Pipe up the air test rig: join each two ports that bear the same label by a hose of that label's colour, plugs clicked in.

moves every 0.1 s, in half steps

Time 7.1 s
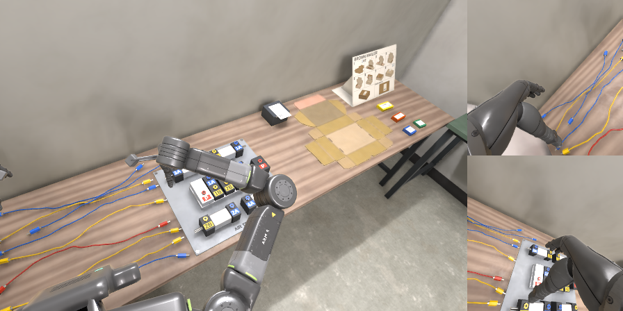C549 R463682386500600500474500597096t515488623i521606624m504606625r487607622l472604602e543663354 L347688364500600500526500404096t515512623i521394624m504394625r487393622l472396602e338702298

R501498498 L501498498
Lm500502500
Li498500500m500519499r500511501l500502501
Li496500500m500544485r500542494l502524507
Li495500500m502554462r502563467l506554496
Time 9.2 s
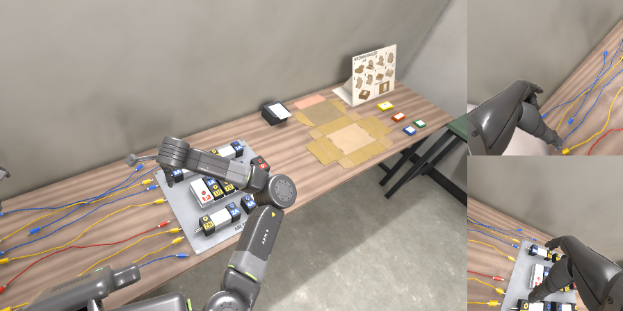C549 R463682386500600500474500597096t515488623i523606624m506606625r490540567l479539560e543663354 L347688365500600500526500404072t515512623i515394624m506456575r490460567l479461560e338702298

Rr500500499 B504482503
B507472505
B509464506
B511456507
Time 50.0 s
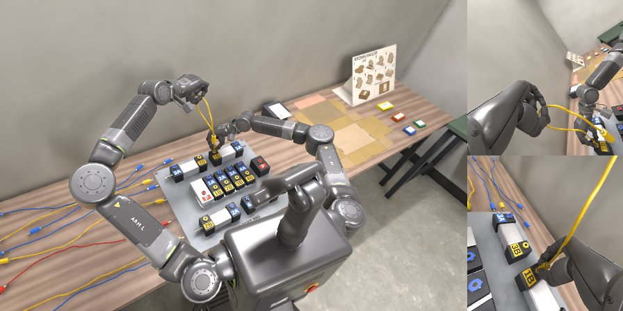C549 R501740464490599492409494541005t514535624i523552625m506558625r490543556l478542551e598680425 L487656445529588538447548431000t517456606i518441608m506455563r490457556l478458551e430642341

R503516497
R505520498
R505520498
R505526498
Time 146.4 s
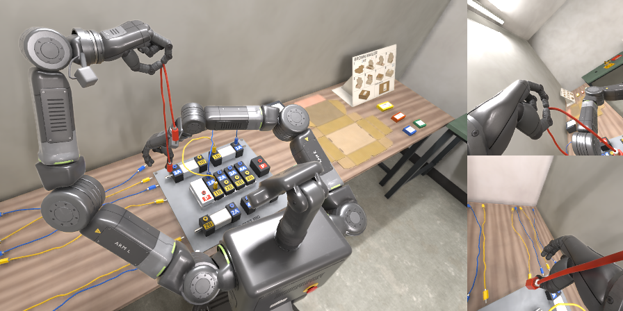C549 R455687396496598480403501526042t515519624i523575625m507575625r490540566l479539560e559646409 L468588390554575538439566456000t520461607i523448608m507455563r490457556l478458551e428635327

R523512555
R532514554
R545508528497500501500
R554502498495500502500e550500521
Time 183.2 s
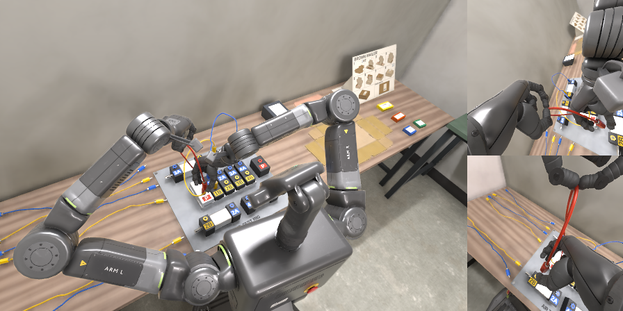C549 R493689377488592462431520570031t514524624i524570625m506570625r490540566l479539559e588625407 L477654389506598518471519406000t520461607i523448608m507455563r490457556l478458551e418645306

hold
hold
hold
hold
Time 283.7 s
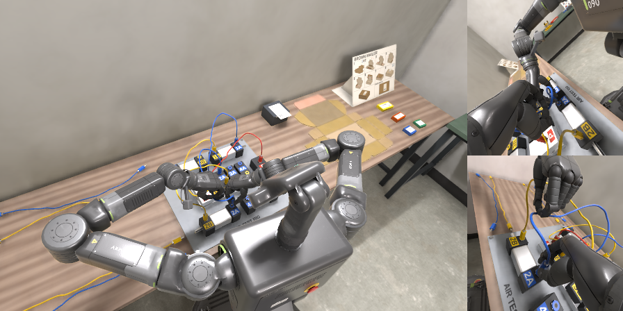C549 R521737392485596477406494533008t515534624i524555625m506559625r489542556l478542551e626681420 L502718383518598507408519465000t518461607i520448609m507455563r490457556l478458551e414670321

R502504501
R502506501499500502500
R500508500
R500510500499500502500
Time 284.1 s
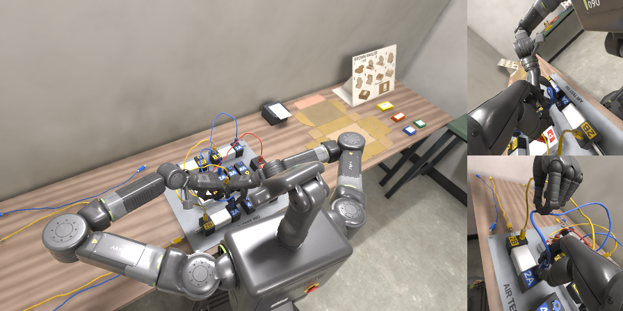C549 R521739392484596477406493533008t515534624i524555625m506559625r489542556l478542551e626682420 L502718384518598507408519465000t518461607i520448609m507455563r490457556l478458551e414670321

R503510499
R503508499
Rt502516495i498493498m500490496r500501500
R501502498t502519494i497492497m500489495
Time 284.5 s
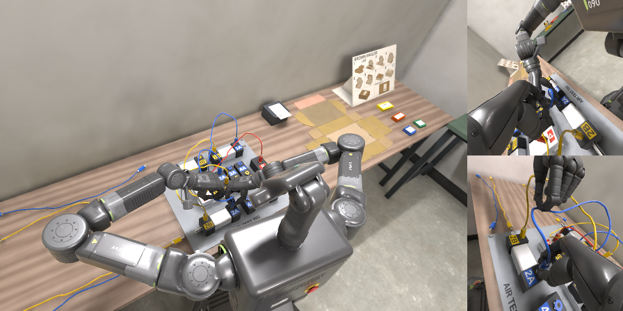C549 R522740392483596477406492533007t515534624i524555625m506559625r489543556l478542551e627684420 L502718383518598507408519465000t518461607i520448609m507455563r490457556l478458551e414670321

Rt503521492i497490496m500488494
Rt503522492
hold
R503504499 Lt500494498i500506497m500500501
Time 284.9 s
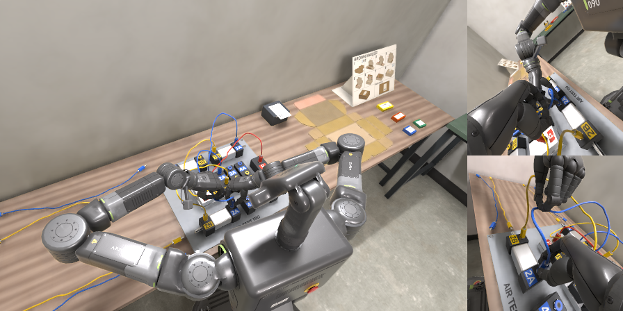C549 R522740392483596477406492533007t515535624i523555625m507559625r490543556l478542551e627684420 L502718384518598507408519465000t518461607i520448609m507455563r490457556l478458551e414670321

R503510499 Lt499507507i498492506m500501505r500500503l501501503
R503516499 Lt497522512i497474511m500501509r500504506l501502507
R503520499 Lt497531511i496468510m500501506r500503508l500502505
R505522498 Lt498527506i498475505m499500506
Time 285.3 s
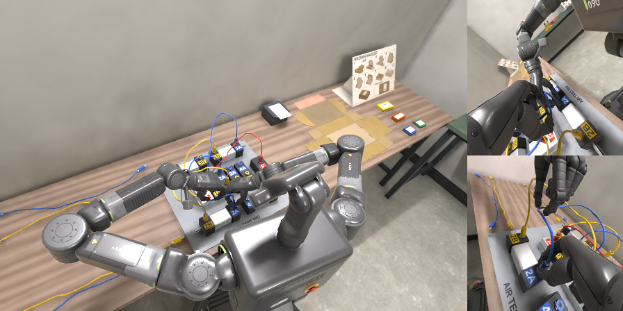C549 R522742392483596477406491533007t516535624i523555625m507559625r490543556l478542551e627685419 L502718383518598507408519465025t515481618i516425620m507456570r490460562l478460557e414670321

R504526499499500497500 Lt499514502m499500504r500499503l500500502
R504522499 Lt500504500r500500502
Lm500500501
Ll501500501
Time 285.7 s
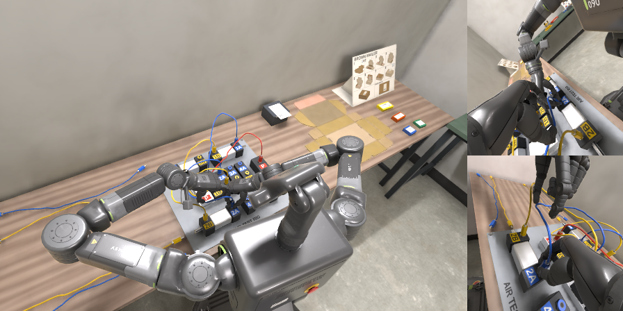C549 R522743392483596477406491533006t517536624i523555625m507559624r490543556l478542551e627686419 L502718383518598507408519465044t515494620i515413621m506456574r490460566l478460558e414670321

R504518499
hold
R504514499
R504508499
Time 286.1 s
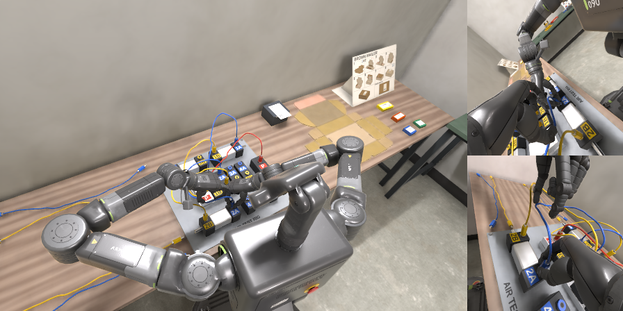C549 R522743392483596477406491533006t517536624i523554625m507559624r490543556l478542551e627686419 L502718383518598507408519465044t515494620i515413621m506456574r490460566l479460559e414670321

R502502501
R500496500
R500494500e494486504
Rm499489495e497488503
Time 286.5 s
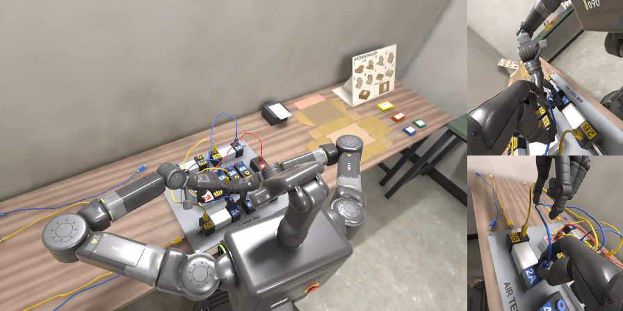C549 R521743392484596476406492533006t517535624i523554625m507559625r490543556l478542551e626685420 L502718384518598507408519465044t515494620i515413621m506456574r490460566l479460559e414670321

Rt500515495i499494498m499492498r500500499
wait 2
Rm500492496
Rt501512496i499495498m500494497 L501496498
Rt500504499i500499499m500498499 L501474498
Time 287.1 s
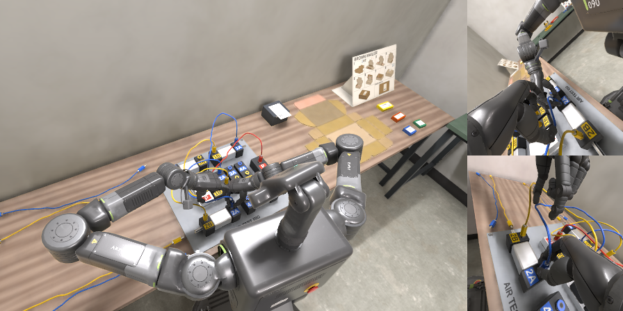C549 R521743392484596476406492533007t516535624i524554625m506559625r490543556l478542551e626684420 L502718383518598507408519465044t515494620i515413621m506456574r490460566l479460559e414670321

Rt500499500i500501500m500501500 L500448500
Rt500499500i500502500m500501500 L498416499
Rt500499500i500502500m500502500 L495396496e503462491
Rt500498500i500502500m500503500 L485388488e504458482
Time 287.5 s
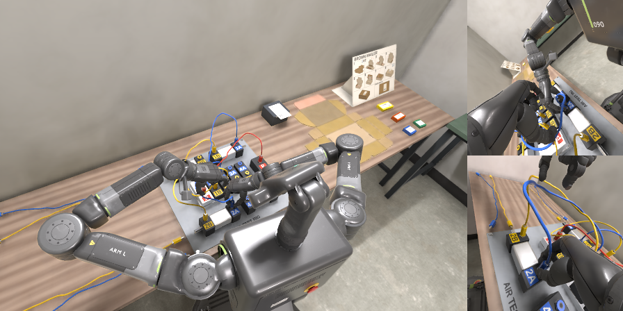C549 R521742392484596476406492533011t516532625i524557625m506561625r490543556l478542551e626684420 L501702383518598507408519465044t515494620i515413621m506456574r490460566l479460559e414664320

R502494501t499495499i500507500m500506500r500499501l500499501 L472392484e501466473
R504482508t499492499i500511500m500507500r500499502l500500503 L453400484497494501500
R507464515t499494500r500498506l500499504 L438412489497484501500
R509448524r500499504l501498506 L430442499496472501500
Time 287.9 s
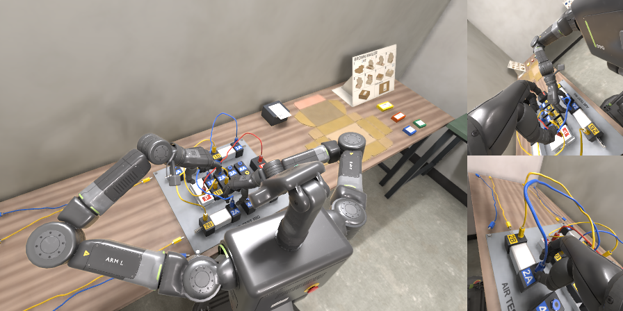C549 R522739394484596476406492533026t516526624i524567625m506568625r490542559l478542554e628681419 L492681381517598507410518460044t515494620i515413621m506456574r490460566l479460559e414659312

R508436526r500497504 L431472510495466502500
R508420520r500498503l501500502 L431490516495462502500
R505404510t500501500r500499503l500500502 L435496518493462502500
R505396504 L437500518493462502500
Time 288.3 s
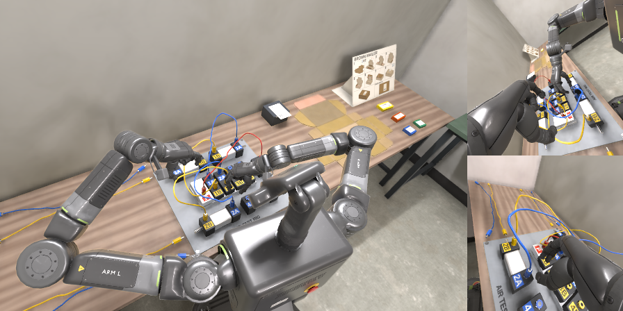C549 R523723398484596476406492533028t515525624i524568625m506568625r490539564l478540558e631671418 L477678383515599507424516437044t515494620i515413621m506456574r490460566l479460559e413660304

R506392502e509442486 L435500518494460504500e501496473
R508394503r500501501l501499501e507444486 L432504519494460504500
R509394505r500501501e507452486 L432510519495462502500
R507394509r500501501e505458487 L430522520495462502500
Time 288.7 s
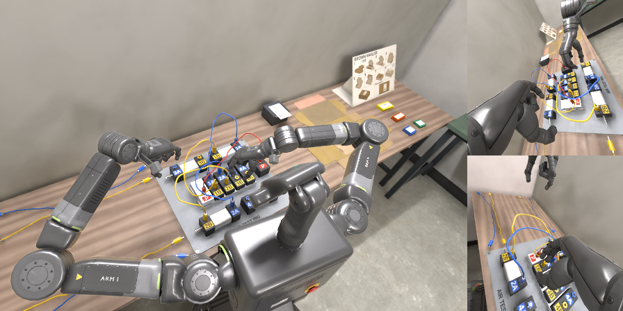C549 R524700399484596477406492533028t515525624i524568625m506568625r490540565l479539560e633660415 L462679387511599506444511418044t515494620i515413621m506456574r490460566l479460559e413661299

R503396516e499464491 L427532521494462504500
R487406531498498499500r500500501e478466501 L423542522494462504500
R472422552497496497500 L420554523494462504500
R453450568497494497500 L417564524495462502500
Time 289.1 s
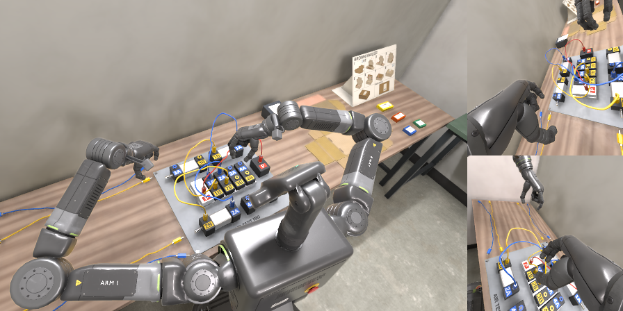C549 R522681405485596475406493532028t515525624i524568625m506568625r490540566l479539560e629653415 L446688391508600504469507405044t515494620i515413621m506456574r490460566l479460559e413664295

R441472579497494497500 L417572524495462502500
R437490584497494497500 L417574524495464502500
R437498584497494497500e416502524 L420574523494464504500
R441500579497496497500 L420572523494464504500
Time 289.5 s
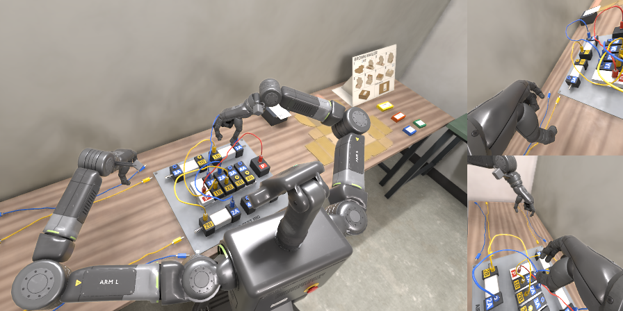C549 R508678422489595472404497527028t515525624i524568625m506568625r490540566l479539560e612653420 L427704395506600502496502400044t515494620i515413621m506456574r490460566l479460559e412668294

R448498571499496497500 L420572523497464503500
R461498552499496497500 L421572521497464503500
R476498534 L423572522497464503500
R490498516 L422572524495464502500
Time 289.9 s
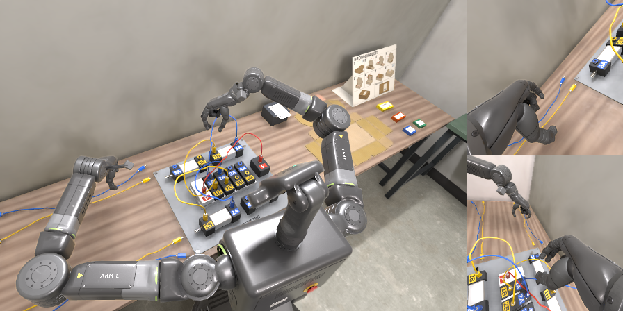C549 R499678434492595470403500524028t515525624i524568625m506568625r490540566l479539560e598654422 L410720400504600499522498402044t515494620i515413621m506456574r490460566l479460559e412670298

R501498504 L422570524494466504500e499502540
L425566521494468504500e502502543
L430562520497468503500e503504547
L446548515497474503500e503510541
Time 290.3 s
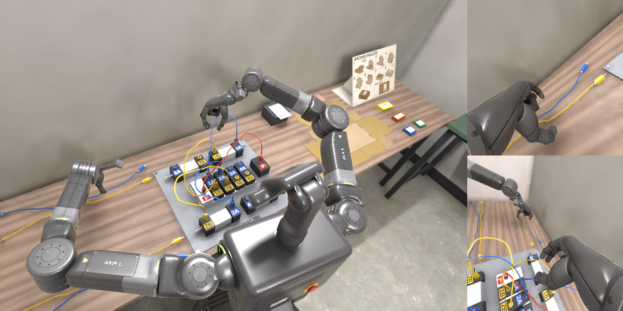C549 R499678434492595470403499525028t515525624i524568625m506568625r490540566l479539560e598654422 L393735404504600496545495411044t515494620i515413621m506456574r490460566l479460559e412671307

L464530511499484504500e502508530
L485512506499492502500
L497500501
hold
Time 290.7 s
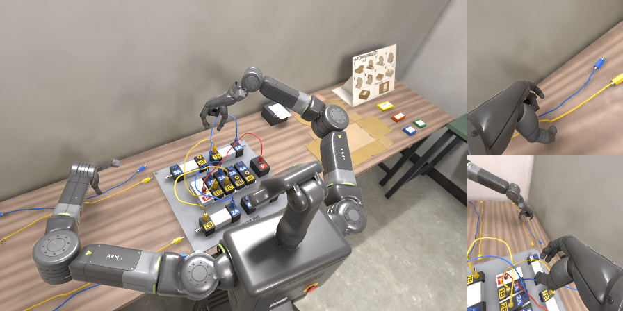C549 R498678434492595470403500525028t515525624i524568625m506568625r490540566l479539560e598654422 L388739405503600495552494414044t515494620i515413621m506456574r490460566l479460559e412672311

hold
hold
hold
L504496499
R504498499
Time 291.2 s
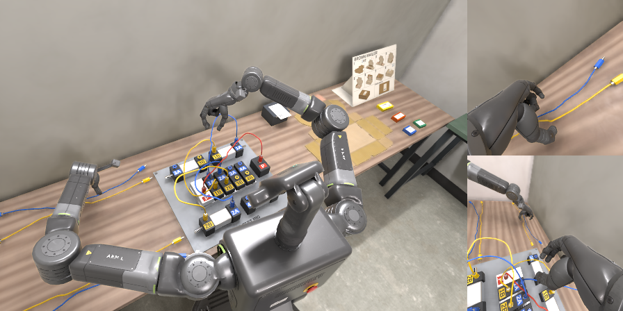C549 R498678434492595470403500525028t515525624i524568625m506568625r490540566l479539560e598654422 L388740405503600495551494414044t515494620i515413621m506456574r490460566l479460559e412672311

hold
R504498499 L504496499
hold
L503496499
Rt500494500i500506500m500506500 L503500499t500496495i500505492
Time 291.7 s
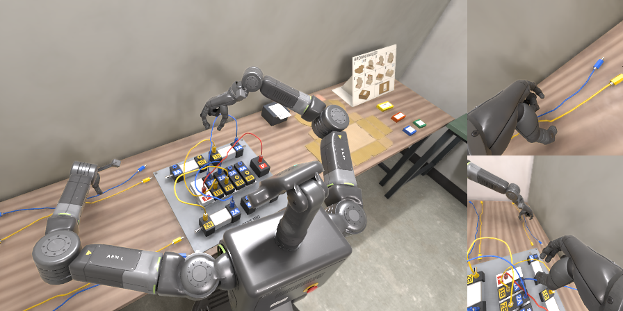C549 R499678435492595470403500525028t515525624i524568625m506569625r490540566l479539560e598654422 L388739406503600495551494414043t515493620i515414620m506456574r490460566l479460559e412672311

Rt500491500i500509500m500508500 L503508499t501489487i501511487
Rm500507500 L504518499t501488488i501511489
L504528499t501490492i501510495
L504538499502502501500t501492498i501509499
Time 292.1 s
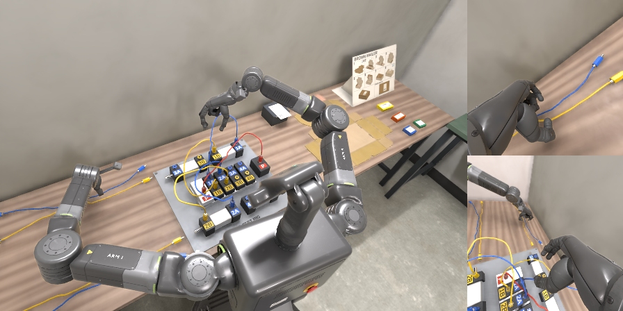C549 R499678435492595470403500525045t515517624i524577625m506577625r490540566l479539560e598654422 L389744406503600495551494414022t516480607i517428608m506456574r490460566l479460559e412674312

L506548500t502490499i501505499
L506552500i501505500
L506550500t500504499i500502499
L506548500500502500500t500503499i501505498m500500498r500499498l500500499
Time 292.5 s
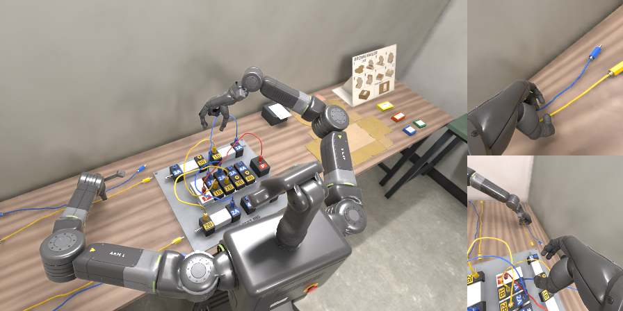C549 R499678435492595470403500525045t515517624i524577625m506577625r490540566l479539560e598654422 L389756406503600496550495414015t517475606i517434607m506457574r490460566l479460559e412677314

L504542499t500501500i500502500m500500501r500499500l500500501
L504534499m500500501r500500501
L503528499t500496500e503508510
L503522499t500499500i500502500e503504510
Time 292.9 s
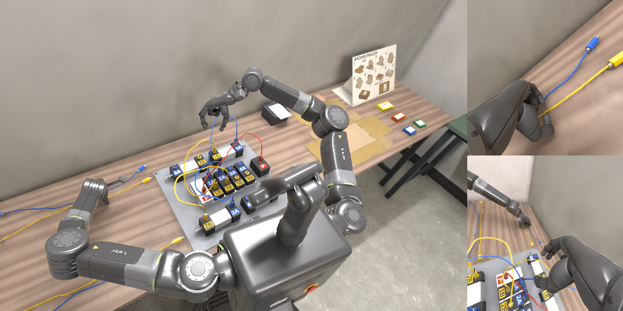C549 R499678435492595470403500525045t515517624i524577625m506577625r490540566l479539560e598654422 L390764406503600495550495413012t517473606i518435608m506457574r490460566l479461560e413681316

L503516499t500496499i501505498m500500498r500500498l500500498e502502511
L504512499t500500501i500501500m500499500r500500499l500501500e502504507
L503510499t500499501i499498501m500500501
L503506499i499497501r500500501
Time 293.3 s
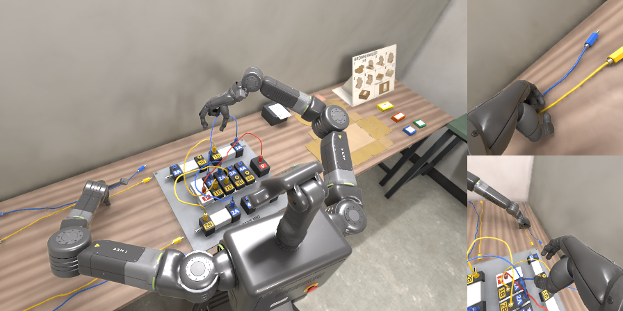C549 R499678435492595470403500525045t515517624i524577625m506577625r490540566l479539560e598654422 L390766406503600496550495413009t517471607i518437607m506457574r490460565l478461560e413681318

Lt500499500
hold
Li499497501
hold
Lt500495500i500503501
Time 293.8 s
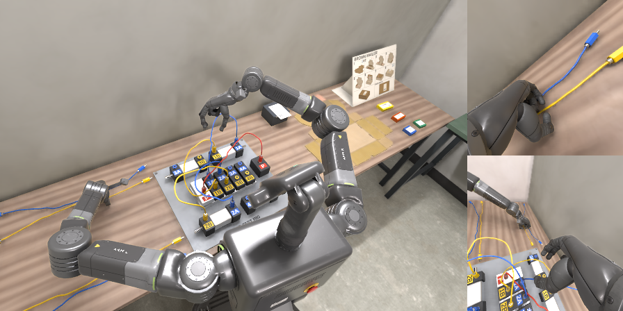C549 R499678435492595470403500525045t515517624i524577625m506577625r490540566l479539560e598654422 L390766406502600496550496413009t517470607i518437607m506457574r490460566l478462560e413681318

L501500498
Li500504501
Lt500498500i500505500
Lt500498500i501505500
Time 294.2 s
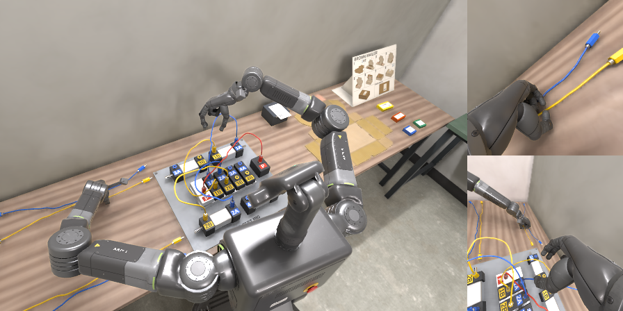C549 R499678435492595470403500525045t515517624i524577625m506577625r490540566l479539560e598654422 L390766407502600497550496413002t517465607i518440609m506457574r490460566l478462560e413681318

Li501506500
Lt500498499i501506499
Lt501498500i501506499
Lt500498500i500506499
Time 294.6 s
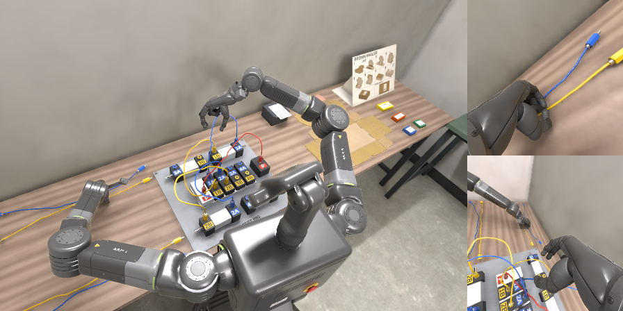C549 R499678435492595470403500525045t515517624i524577625m506577625r490540566l479539560e598654422 L390766407502600497550496413000t518463606i519445609m506457574r490460566l478462560e413681318

Lt500498500i501506499
Lt500497500i501506499
Lt500496500i501505498
Lt500496500i500501499
Lt500498500
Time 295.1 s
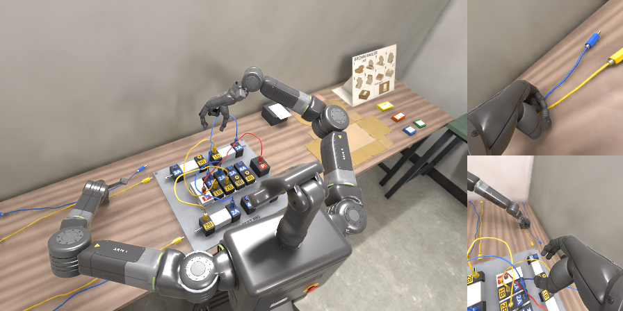C549 R499678435492595470403500525045t515517624i524577625m506577625r490540566l479539560e598654422 L390766407503600496550496413000t517460607i519446609m506457574r490460566l478462560e413681318

L504490495t501497498i501505497m500500499r500500499l501499499
L503468497t501495496i502508495m500500497r500500497l501499498
L503436499t501492495i502510494l501500497
L503404499m500500497r500500497l501500497
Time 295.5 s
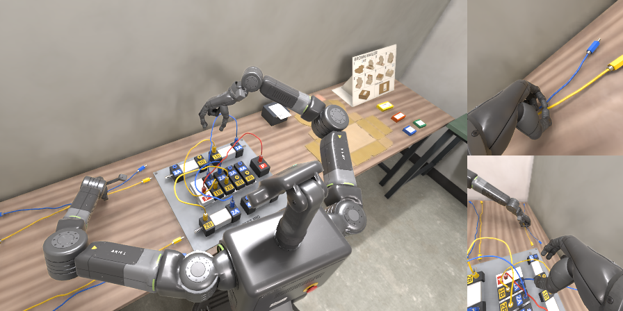C549 R498678435492595470403500525045t515517624i524577625m506577625r490540566l479539560e598654422 L390758406503600496550495414000t518461607i520447609m506457572r490460563l479461557e413679315

L505386498502502501500m500500497r500500497
L510384497503504499500m500500497r500500497l500500498e497462472
L515386494504508499500m500500497r500500497l500500498
L521386495505512498500m500500497r500500497l500500498
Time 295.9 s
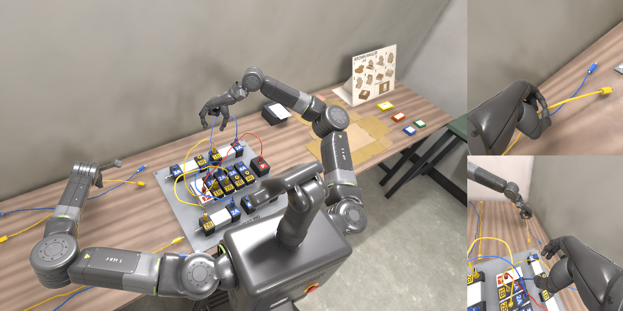C549 R499678435492595470403500525045t515517624i524577625m506577625r490540566l479539560e598654422 L392734406503600499546498411000t518461607i519447609m506457568r490460560l479461555e412672309

L529390491508516496500m500500497r500499497l500499498
L536390489511522498500m500500497l500499498
L541394487516526497500m500500497l500499498
L547398487517528495500m500499498r500499499
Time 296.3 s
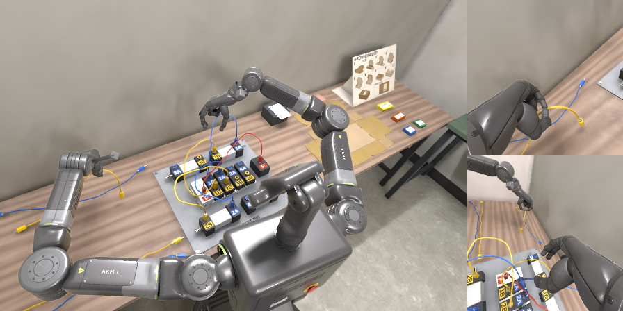C549 R499678435492595470403500525045t515517624i524577625m506577625r490540566l479539560e598654422 L399711404505600508531506405000t518461607i519447609m506456564r490459557l478460552e412669300

L551402486517532495500l500499499e502492469
L551406486518532496500m500499499r499499499e503490473
L551408486519532494500r499499499l500499499e502494475
L550412485517530493500e501496484
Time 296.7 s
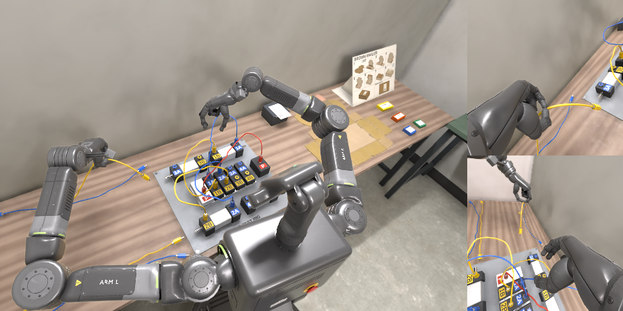C549 R499678435492595470403500525045t515517624i524577625m506577625r490540566l479539560e598654422 L410692402511598519509518402000t518461607i519447609m506455563r490458556l478458551e412668294

L547416487517530495500r500499499e502494488
L544424488514526496500
L540432488514522496500
L537436492512520496500
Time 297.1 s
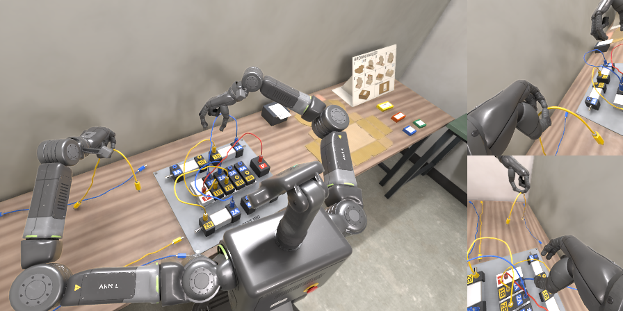C549 R499678435492595470403500525045t515517624i524577625m506577625r490540566l479539560e598654422 L418677400517595527492528404000t518461607i519447609m506455563r490457556l478458551e413667293

L533442490510518497500
L530446492509516499500
L529450491507514498500
L530450493508514496500
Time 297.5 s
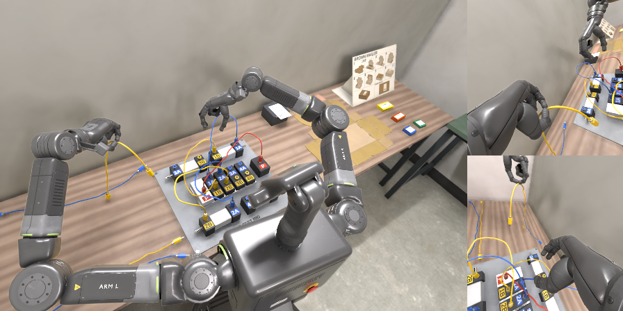C549 R499678435492595470403500525045t515517624i524577625m506577625r490540566l479539560e598654422 L424666399522593530482534408000t518461607i519447609m506455563r490457556l478458551e413665294

L535440491510516497500
L542428489511518498500
L549414487511520498500e504476514
L553408487512522496500e505468521
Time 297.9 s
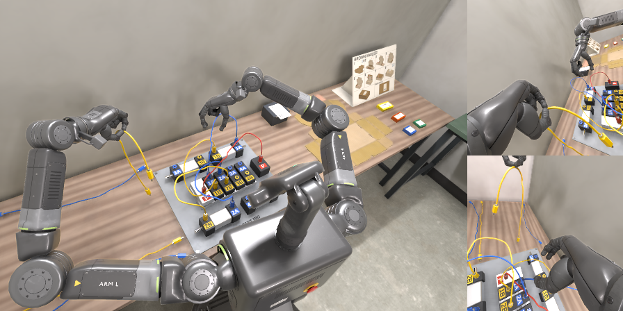C549 R499678435492595470403500525045t515517624i524577625m506577625r490540566l479539560e598654422 L433650397528590534470542414000t518461607i519447609m506455563r490457556l478458551e413662297

L556404486514524496500e507468523
L556402486514524496500
L556400486514524496500
R503498499 L556402486514524496500
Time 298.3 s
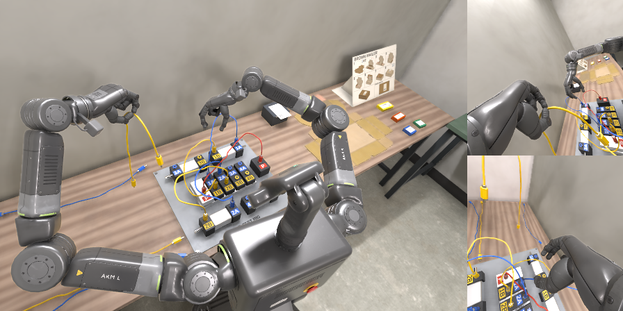C549 R499678435492595470403500525045t515517624i524577625m506577625r490540566l479539560e598654422 L445630395537585537457551425000t518461607i519447609m506455563r490457556l478458551e415655303

L558402486514524496500
L555404487514522496500e518456534
R494500494500502500500 L553410489514522496500
R476500485500506500500 L549416487511520498500
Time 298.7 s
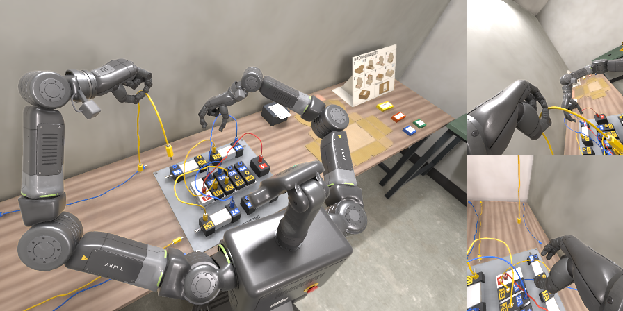C549 R497678434492595470403500526045t515517624i524577625m506577625r490540566l479539560e598654422 L456611393545581539447559439000t518461607i519447609m506455563r490457556l478458551e418646310

R455504476500512500500e472484495 L544424488511518498500
R442504471500516500500e463476491 L539432490510516497500
R437504468500516500500 L535442491508514496500
R433502466500518500500 L532444492509514499500e522480541
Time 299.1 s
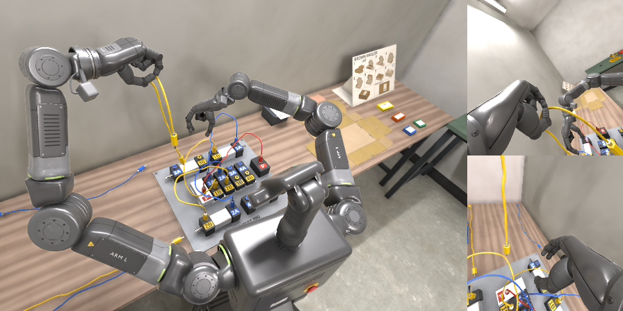C549 R484679428489595471407500536045t515517624i524577625m506577625r490540566l479539560e590650421 L464597391550577539442563449000t518461607i519447609m506455563r490457556l478458551e423639318

R437504468502518501500 L528456493506510500500e518488540
R437504468501516503500 L523464495504508499500e517488531
R447504471499514502500 L518470496504506499500
R457502477500512500500 L517476495503506499500
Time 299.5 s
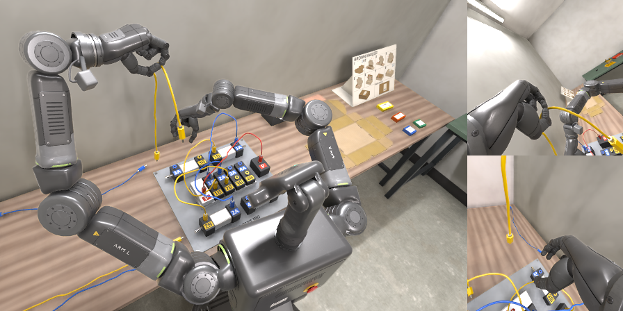C549 R472681422486595473412500547045t515517624i524577625m506577625r490540566l479539560e579646418 L467590390553576538439565455000t518461607i519447609m506455563r490457556l478458551e426636325

R474500484500508500500 L514482496503504499500
hold
hold
hold
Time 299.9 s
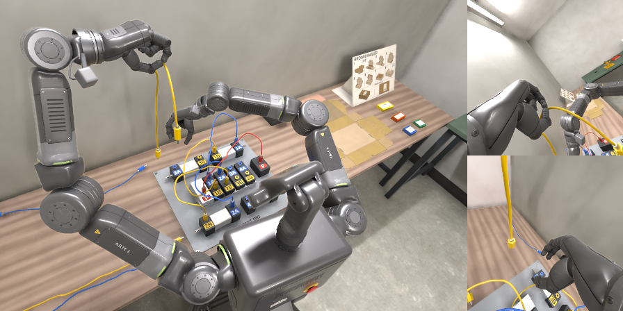C549 R469681420485595473413500549045t515517624i524577625m506577625r490540566l479539560e576646416 L468588390554575538439566456000t518461607i519447609m506455563r490457556l478458551e427635326

hold
hold
hold
L504498495
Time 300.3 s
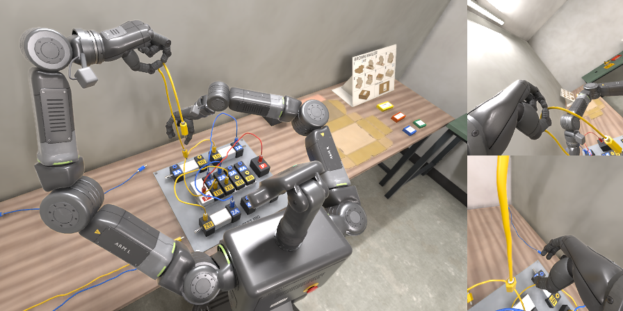C549 R469681420485595473413500549045t515517624i524577625m506577625r490540566l479539560e576646416 L468588390554575538439566456000t518461607i519447609m506455563r490457556l478458551e427635326

L504498495
hold
hold
R503498499
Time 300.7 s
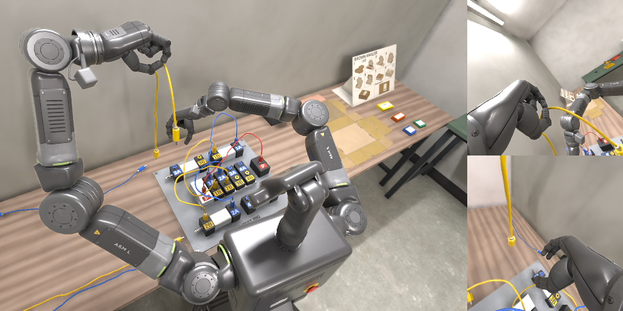C549 R469681420485595473413500549045t515517624i524577625m506577625r490540566l479539560e576646416 L468589390554575538439566456000t518461607i519447609m506455563r490457556l478458551e427635325

hold
hold
hold
hold
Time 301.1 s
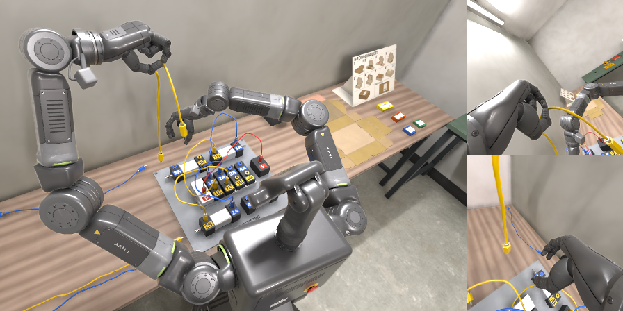C549 R469681420485595473413500549045t515517624i524577625m506577625r490540566l479539560e576646416 L468589390554575538439566456000t518461607i519447609m506455563r490457556l478458551e427635325

hold
hold
hold
hold
